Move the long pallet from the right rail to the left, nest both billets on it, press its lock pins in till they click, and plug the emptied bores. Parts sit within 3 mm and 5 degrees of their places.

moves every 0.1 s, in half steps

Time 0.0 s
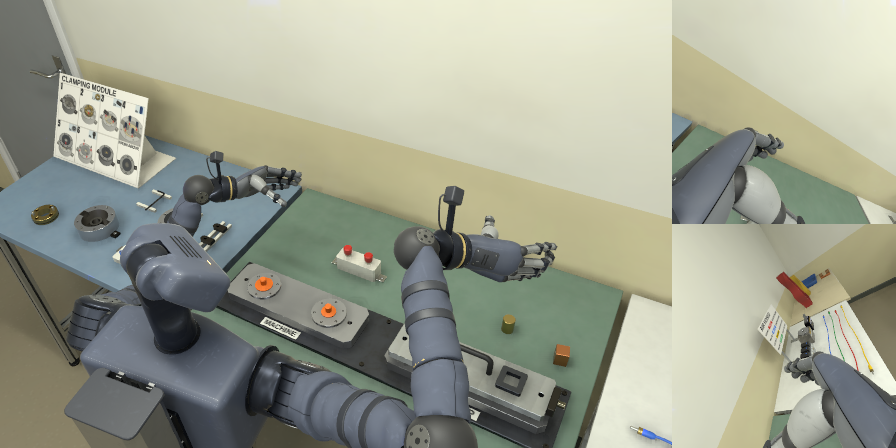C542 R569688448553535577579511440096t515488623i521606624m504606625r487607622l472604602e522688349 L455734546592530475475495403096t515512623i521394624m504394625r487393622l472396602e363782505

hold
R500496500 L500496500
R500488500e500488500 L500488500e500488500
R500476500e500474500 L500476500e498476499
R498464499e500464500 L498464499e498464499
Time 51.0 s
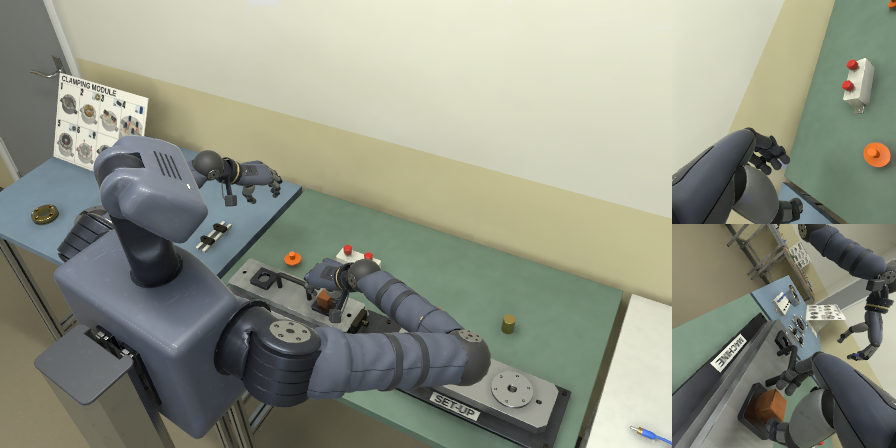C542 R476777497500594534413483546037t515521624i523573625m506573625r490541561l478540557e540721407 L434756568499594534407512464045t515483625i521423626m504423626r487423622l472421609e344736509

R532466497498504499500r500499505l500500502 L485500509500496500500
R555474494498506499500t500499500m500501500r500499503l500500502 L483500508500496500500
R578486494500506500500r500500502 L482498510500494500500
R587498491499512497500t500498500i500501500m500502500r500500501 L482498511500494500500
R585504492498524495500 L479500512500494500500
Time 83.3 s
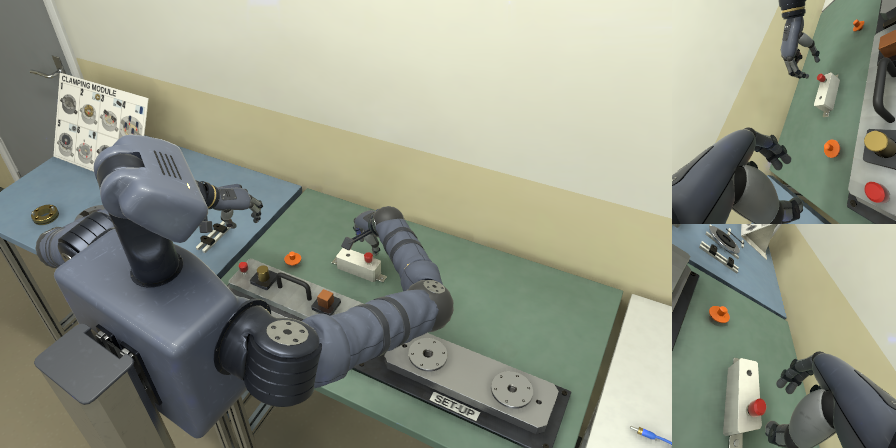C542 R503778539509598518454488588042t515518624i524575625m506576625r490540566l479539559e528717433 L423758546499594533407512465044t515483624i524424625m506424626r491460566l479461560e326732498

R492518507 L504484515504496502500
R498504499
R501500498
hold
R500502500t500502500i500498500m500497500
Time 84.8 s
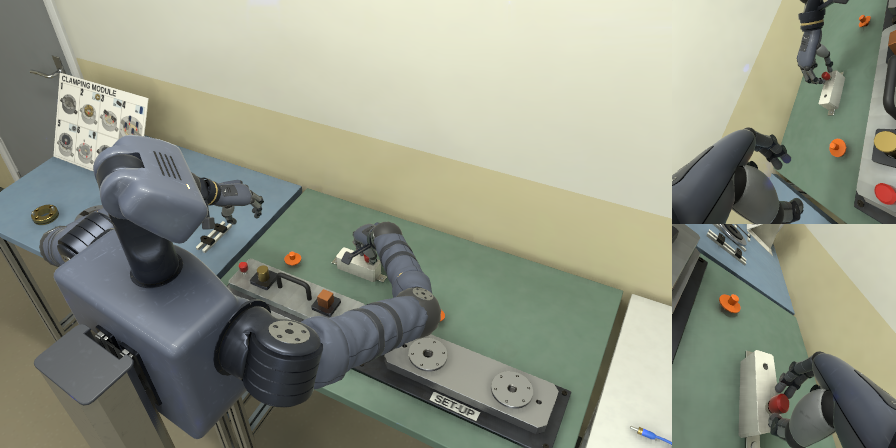C542 R503789539509598518453488587027t515526624i524568625m506568625r490540566l479539559e523724434 L423756547499594534408512464045t515483624i524423625m506423626r491460566l479461560e328732499

Ri500496500m500496500
Ri500496500m500495500
Rt500504500i500496500m500496500
Rt500504500i500495500m500495500
Rt500501500i500499500m500499500
R500500500t500510497i499496499m500496498r500500499l500500499
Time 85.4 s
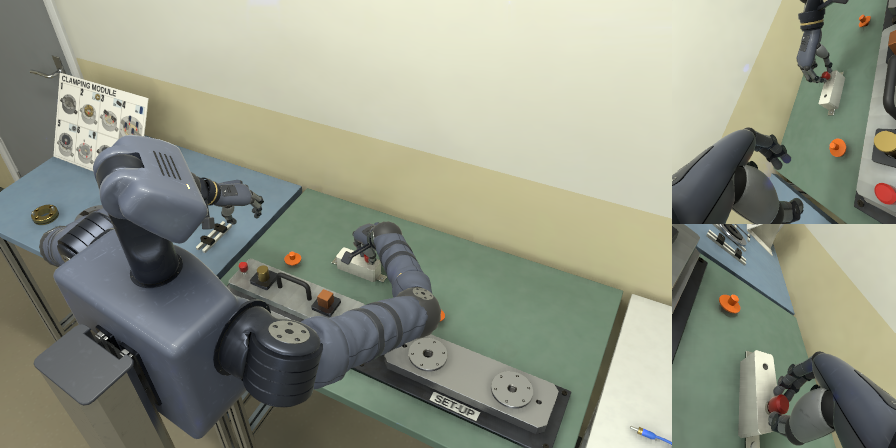C542 R503789539509598518453488587019t515529625i524563626m506563626r490540566l479539560e523724434 L423756547499594534408512464045t515483624i524423625m506423626r491460566l479461560e328732499

Rt502520493i499492497m500492496r500500497l501500497
Rt502526490i498488496m500488495
Rt502524491r500500497l501501497
Rt502524491i498487496m499487495r500500497l501500497
Rr500500497
Rm499487494r500500497l500500498
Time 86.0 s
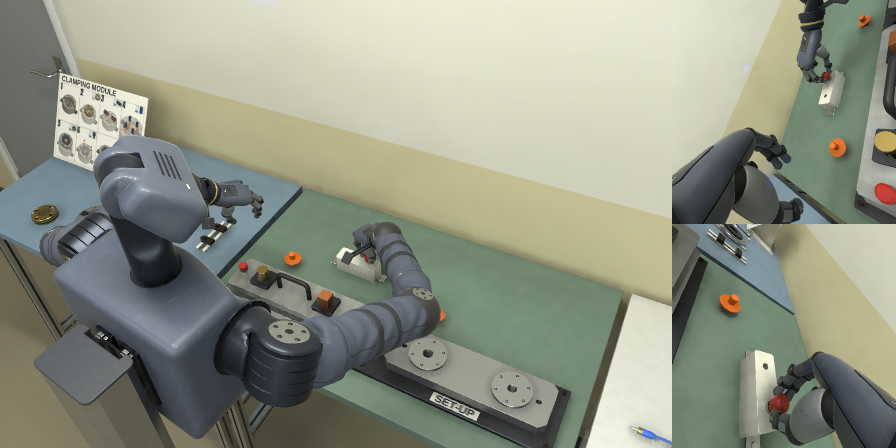C542 R503789539509598518453488587016t516532624i524562625m506563625r490540561l480539555e523724435 L423756547499594534408512464045t515483624i524423625m506423626r491460566l479461560e328732499

R500496500
R500492500r500501497l500500498
R500484500
R500478500l500501498
R500470500
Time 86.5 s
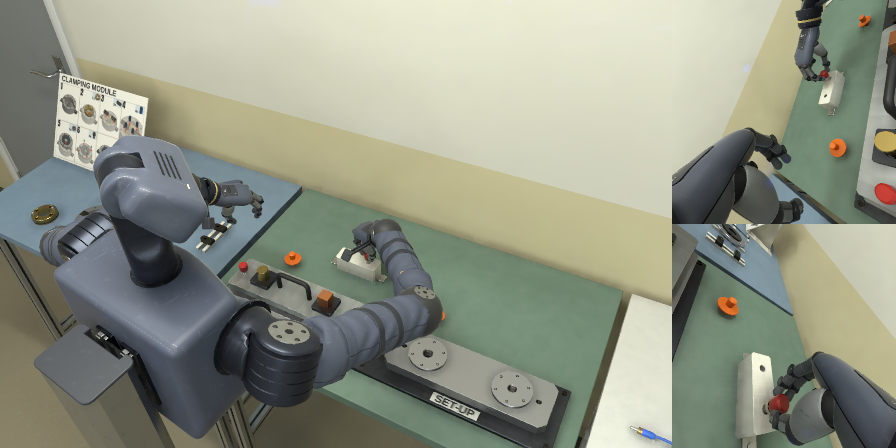C542 R503786539509598518453488587016t516531624i524561625m506562625r490541558l479540552e524722434 L423756547499594534408512464045t515483624i524423625m506423626r491460566l479461560e328732499

R500466500r499501499e513476500
R498464499
R500464500l500501499
R500464500r500501499
R500466500
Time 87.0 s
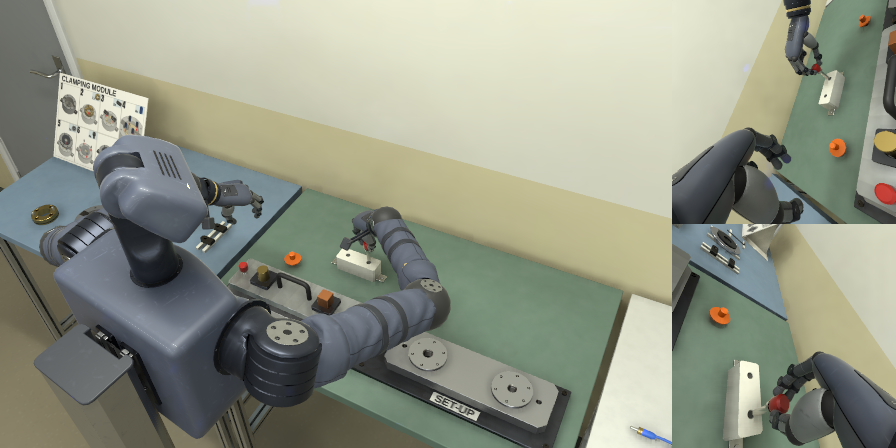C542 R503777539509598518453488587016t516531624i524561625m506562625r490542557l478541551e527717434 L423756547499594534408512464045t515483624i524423625m506423626r491460566l479461560e328732499

R500480500
R500494500
hold
hold
R494498480500508500500
R489494457500516500500
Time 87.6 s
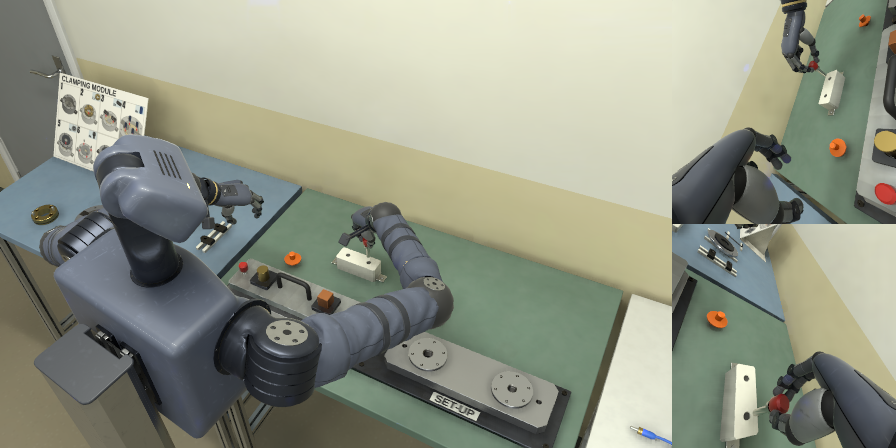C542 R502774538510598518455488589015t516531624i524561625m506562625r490542556l478542551e529716432 L423757548499594534408511464045t515483624i524423625m506423626r491460566l479461560e328732499

R483490437500522500500
R478488422499526502500
R475488416499530502500
R475486414497532501500
R475486414497534501500
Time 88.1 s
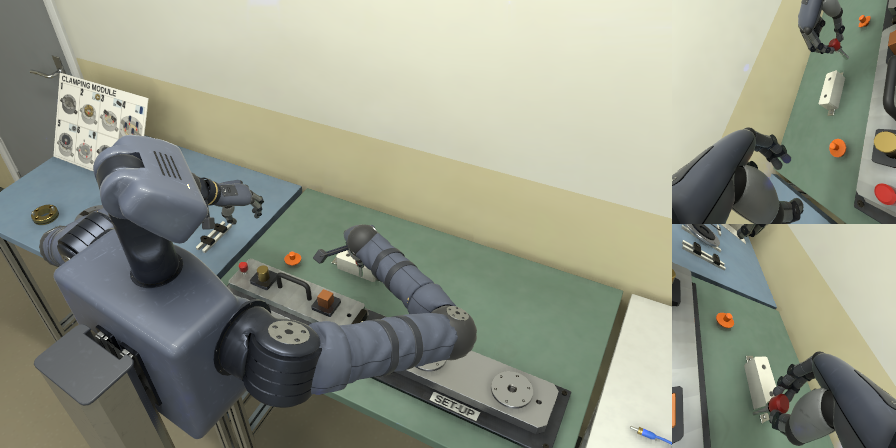C542 R496771516513598515479488597015t516531624i524561625m506562625r490542556l478542551e537720417 L423756547499594534408512464045t515483624i524423625m506423626r491460566l479461560e328732499

R476488419497534501500e509518460
R478492428497532503500
R484494440497532503500
R487498457497528501500
R489502466497522501500
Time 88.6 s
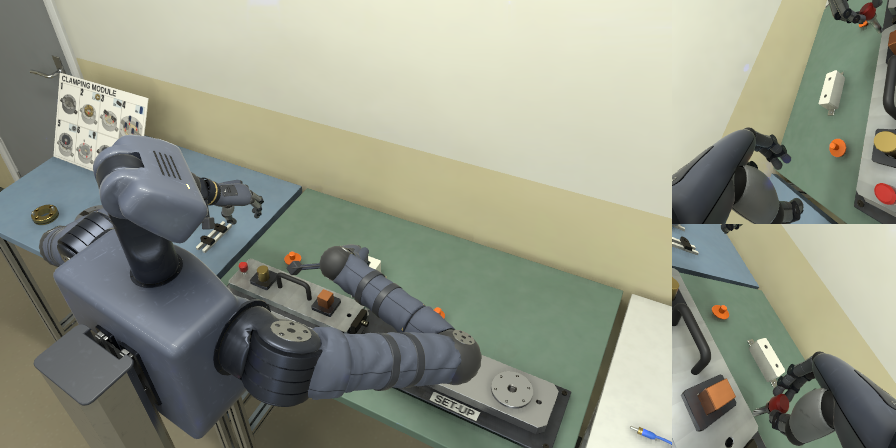C542 R491768498515598510509489599015t516531624i524561625m506562625r490542556l478542551e537725410 L423756547499594534408512464045t515483624i524423625m506423626r491460566l479461560e328732499

R489504466497512501500
R489508462498504499500
R492516465498502499500
R494520475498504499500
R496514489
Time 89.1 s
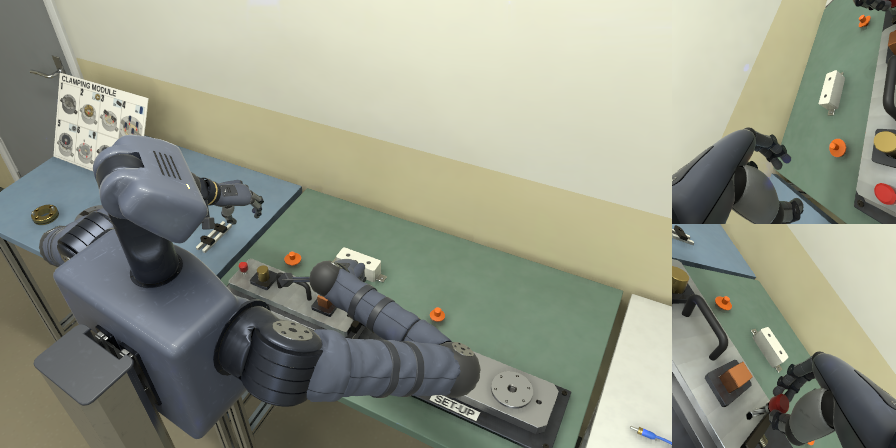C542 R489771489516598508516490598015t516531624i524561625m506562625r490542556l478542551e537729406 L423756547499594534408512464045t515483624i524423625m506423626r491460566l479461560e328732499

hold
hold
hold
R501500498501500503500
hold
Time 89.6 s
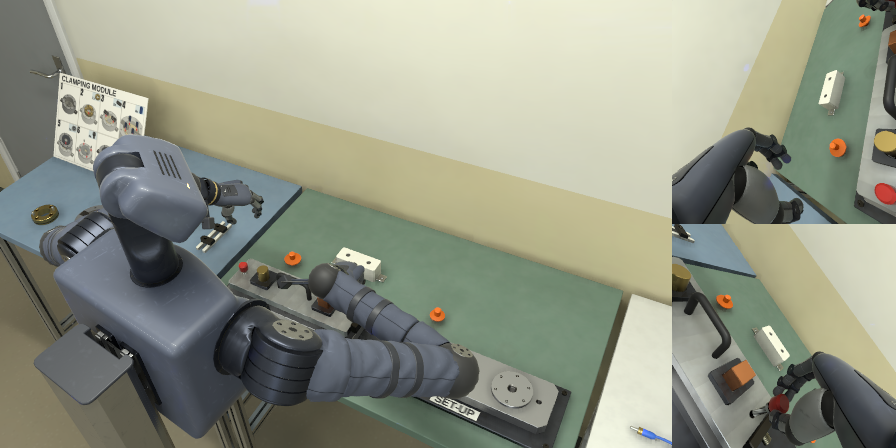C542 R489772489515599507516490598015t516531624i524561625m506562625r490542556l478542551e536729405 L423756547499594534408512464045t515483624i524423625m506423626r491460566l479461560e328732499

R501504498t503525491i497487495m500488495r500501500
R500510500
R500514500
R498516499e500500500
R498518499
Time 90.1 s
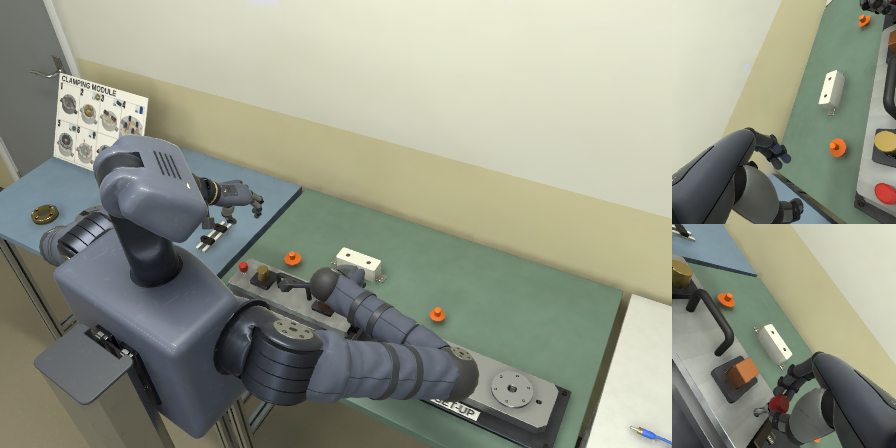C542 R489775489515599508516490598016t516531624i524561625m507562625r490543556l478542551e536730405 L423756547499594534408512464045t515483624i524423625m506423626r491460566l479461560e328732499

R500516500
R500510500
hold
hold
Rt501513496i499494498m500494498
Rt500499500i500499500m500499500
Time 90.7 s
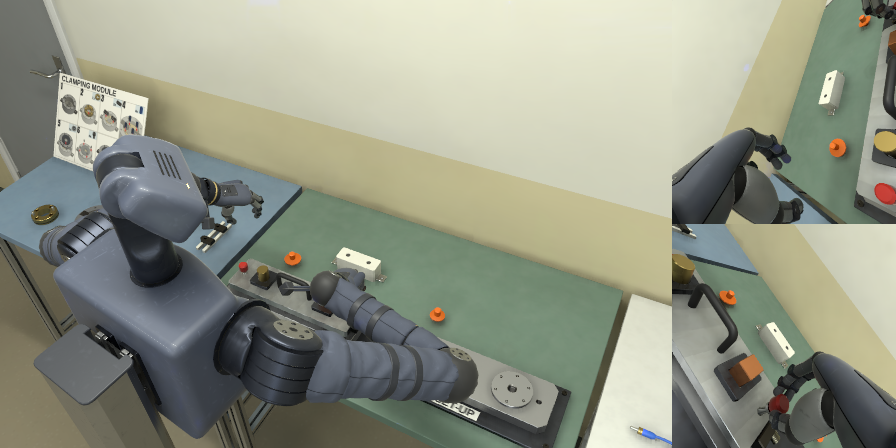C542 R489777489515599508516490598016t516531624i524562625m507562625r490543556l478542551e536731404 L423756547499594534408512464045t515483624i524423625m506423626r491460566l479461560e328732499

Rt500499500i500501500m500501500
Rt500498500i500503500m500503500
Rt500498500i500504500m500504500
Rt500496500i500506500m500505500r500499502l500499501
Ri500504500r500498504l501497503
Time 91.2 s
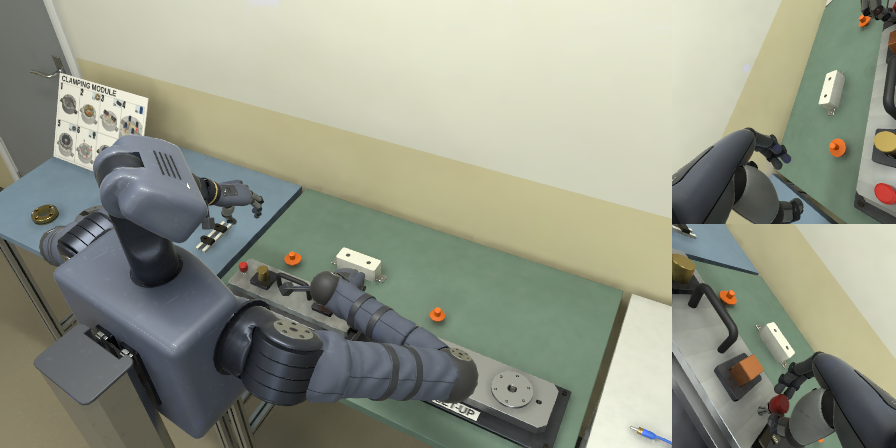C542 R489778489515599508516490598026t516526625i524567625m507568625r490542557l478541551e536731404 L423756547499594534408512464045t515483624i524423625m506423626r491460566l479461560e328732499

Rm500502500r500499503l501498505
Rr500499506
Rt499500500l500500502
R501496498r500499505l500501503
R501488498r500500502l500500504
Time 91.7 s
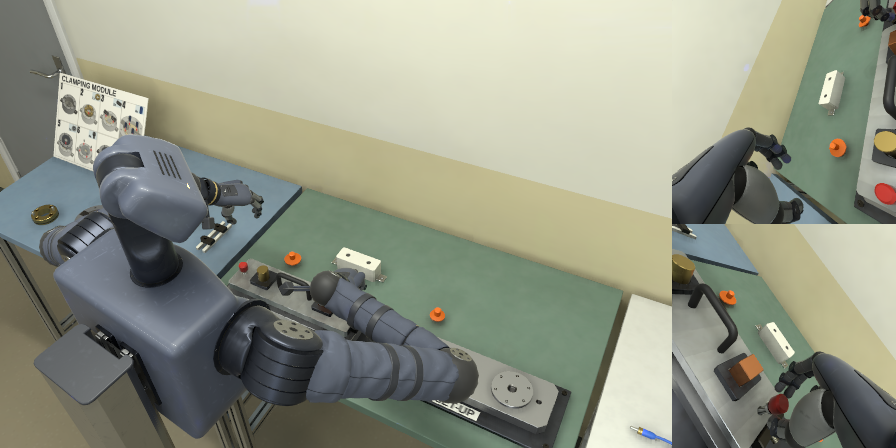C542 R489777489515599508516490598029t515525625i524568625m507569625r490540565l479539557e536730404 L423756547499594534408512464045t515483624i524423625m506423626r491460566l479461560e328732499

R500480500t500506500i500495500m500495500r500500502
R500476500499498502500
R502478501t500506500i500494500m500495500
R502484501500500500500t500505500i500494500m500495500
R500490500t500505500i500494500m500495500
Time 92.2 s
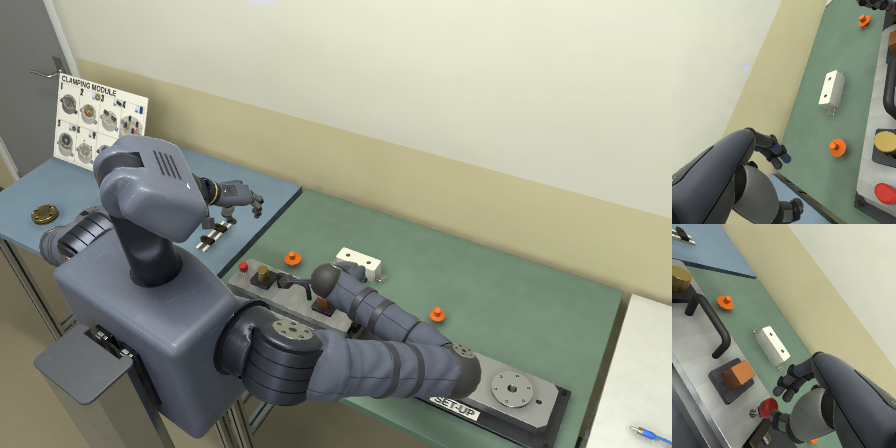C542 R489772489514599508516490598014t515532625i524560626m507562625r490540566l479539560e537728405 L423756547499594534408512464045t515483624i524423625m506423626r491460566l479461560e328732499

Rt500505500i500494500m500495500
Rt500505500i499494500m500495500
Rt500505500i499494500m500495500
Rt500505500i500494500m500495500
Rt500505500m500494500
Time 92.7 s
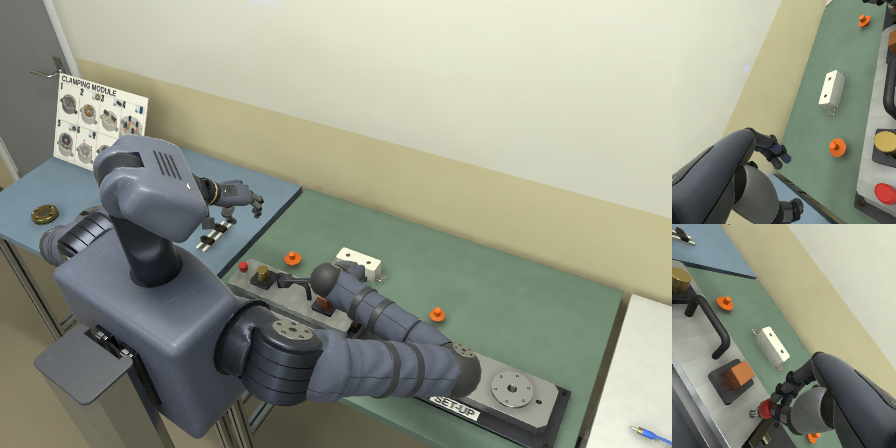C542 R489771489514599508516490598000t515540625i524552626m507554626r490540566l479539560e537728405 L423756547499594534408512464045t515483624i524423625m506423626r491460566l479461560e328732499

Rt500507498i499495499m499496499l500500499
Rt501516494i498492496m499492496r500500497l500500498
Rt502519492i497491496m499491495l501500497
R501506498t503525488i496488494m499489493r500500497
R501516498t503524489m499489494r500500497l501501497
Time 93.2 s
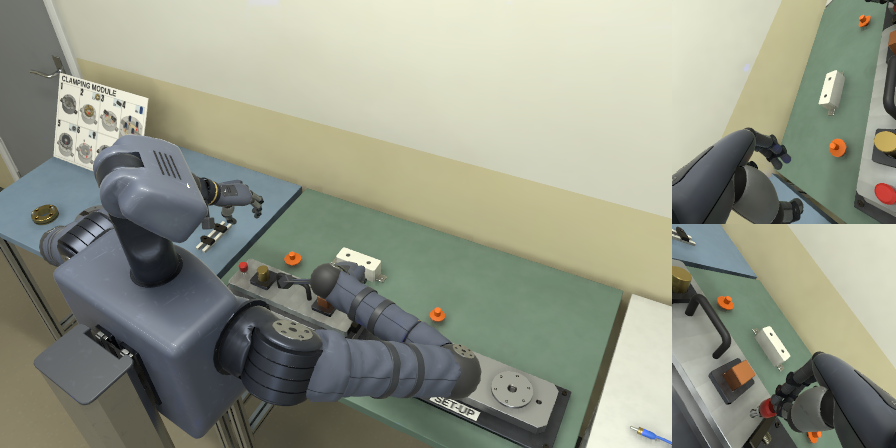C542 R489773489514599507516490598000t514545623i522550625m506550624r490540563l479539557e537728405 L423756547499594534408512464045t515483624i524423625m506423626r491460566l479461560e328732499

R500524500r500500497
R500526500501500498500r500500497l500500498
R503528499t503522490i499488495m497490495r500500497l500500498
R503530499t503521491m497491495l500500498
R503538499t503521490m498490494r500501498l500501498
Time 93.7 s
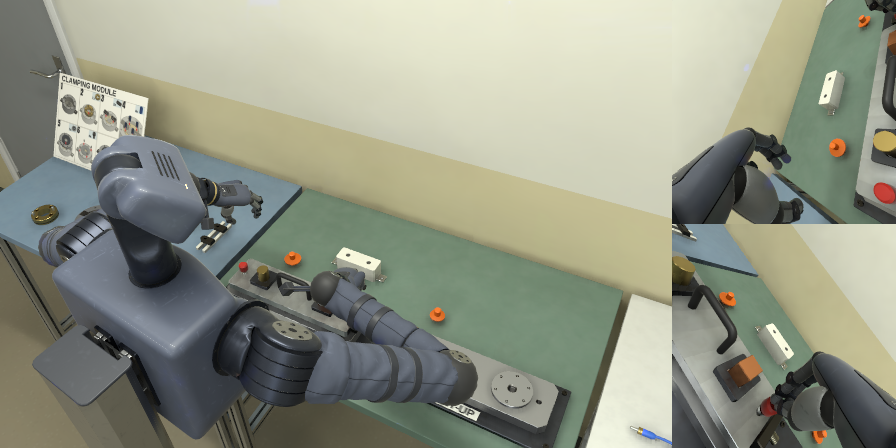C542 R489777489515598509516489598000t515546623i524550625m506550625r490540558l479540553e536731404 L423756547499594534408512464045t515483624i524423625m506423626r491460566l479461560e328732499

R503538499t503521490m500489494e497508497
R503532499t503520490m499490494r499501498l500501499
R501524498t502517493i497490496m498492496r499501499l500501499
R500518500t502515493i497491496r499501499
R500504500t503521490i496488495m500490495r500501500
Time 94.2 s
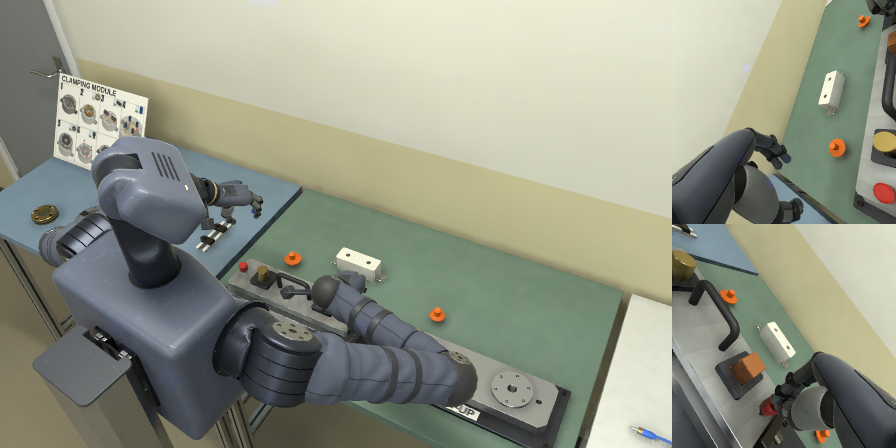C542 R489779489515598509516489598000t515546623i524550625m507550625r490542557l478542552e536731403 L423756547499594534408512464045t515483624i524423625m506423626r491460566l479461560e328732499

R500494500497500501500t502517492i497491496m499492495l500500501
R502488501t501502498i499502499m499503498r500499504l500500502
R501488498t499483501i501513501m500514501r500497505l500499504
R499494497t499477502i500516501m501518501r500499507l501498506
Rt499479502i502515500m500516502r500500505
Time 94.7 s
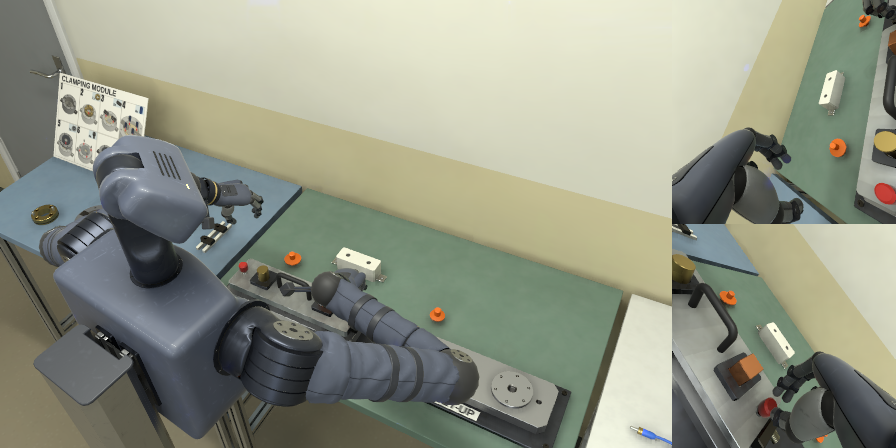C542 R489777489515599508516490598020t515530624i524564627m507565625r490540563l478540557e536731404 L423756547499594534408512464045t515483624i524423625m506423626r491460566l479461560e328732499

Ri500509499l501499503
Ri499504499r500500502
Rl500500501 L500500500
hold
R500506500
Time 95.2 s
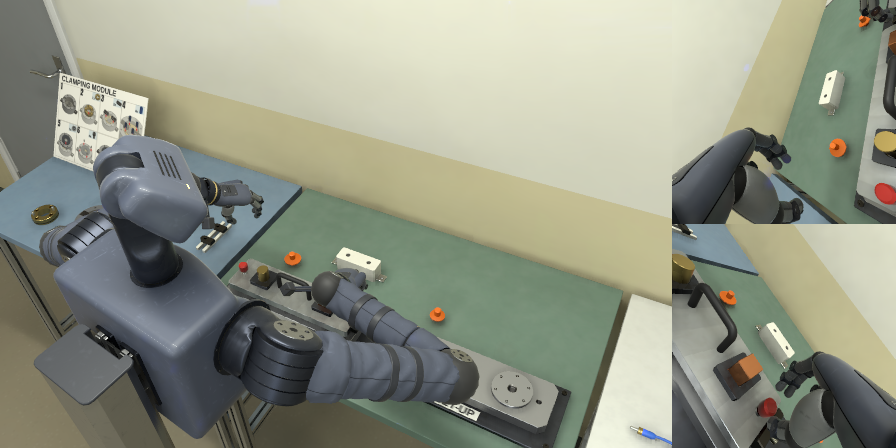C542 R489778489515599508516490598032t515524624i523570625m506570626r490540566l478539559e536731404 L423756547499594534408512464045t515483624i524423625m506423626r491460566l479461560e328732499

R499518502
R499526502
R501526503
R500520500
R498510499
